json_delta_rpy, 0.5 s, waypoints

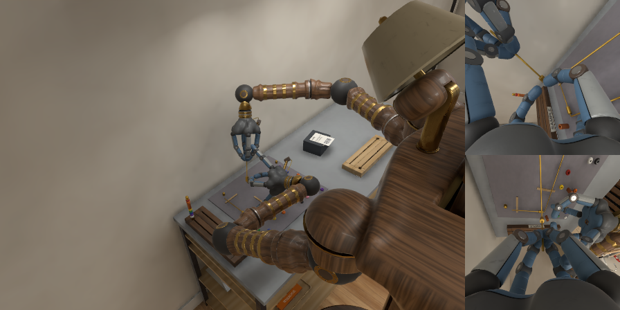R 736 -107 1087, -29 34 -89, -76 48 43, 0, tips 0 -8 179, 9 0 180, 0 9 180, -9 0 180. L 683 -83 1008, 94 21 -26, 12 -94 -33, 12, tips 0 16 163, 145 0 158, 0 -16 163, -146 0 157. Base. Camera -98 653 2023, 60 -49 -63, -69 -72 -10

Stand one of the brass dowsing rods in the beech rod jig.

{"right": {"position": {"x": 31.0, "y": -64.0, "z": 32.6}, "rotation": {"roll": -1.8, "pitch": -9.4, "yaw": -16.1}, "thumb": {"thumb_x": 0.0, "thumb_y": 12.8, "thumb_z": -7.8}, "index": {"index_x": -18.3, "index_y": -0.4, "index_z": -11.4}, "middle": {"middle_x": 0.0, "middle_y": -18.4, "middle_z": -11.4}, "ring": {"ring_x": 18.0, "ring_y": -0.2, "ring_z": -11.0}}, "left": {"position": {"x": -0.6, "y": -0.7, "z": 0.4}, "thumb": {"thumb_x": 0.0, "thumb_y": -0.4, "thumb_z": -0.6}, "index": {"index_x": 0.9, "index_y": 0.0, "index_z": -0.6}, "middle": {"middle_x": 0.4, "middle_y": 0.5, "middle_z": -0.5}, "ring": {"ring_x": 0.6, "ring_y": 0.0, "ring_z": 0.7}}, "base": {"forward": 0.1, "left": 0.0, "turn_left": 0.0}}
